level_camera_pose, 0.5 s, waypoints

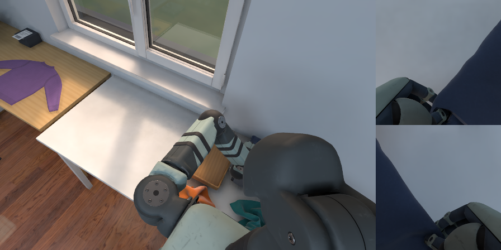R 561 878 416, 26 82 50, 31 -56 77, 0, tips 18 39 102, 18 53 106, 3 50 105, -11 45 103. L 353 876 522, 25 82 52, -44 57 -69, 0, tips 14 -43 100, 19 -50 106, 2 -43 104, -11 -41 103. Base. Camera 1028, 5 80 60, 100 -7 0
R640719354526582550531444577000t500500500i500500500m500500500r500500500 L588719380525582552456557431000t500500500i500500500m500500500r500500500 B500500500

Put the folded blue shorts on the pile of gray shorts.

R632737339525585547531447579000t502532476i498473486m501488494 L580736365523584548455554429000t505471478i497528486m502509494
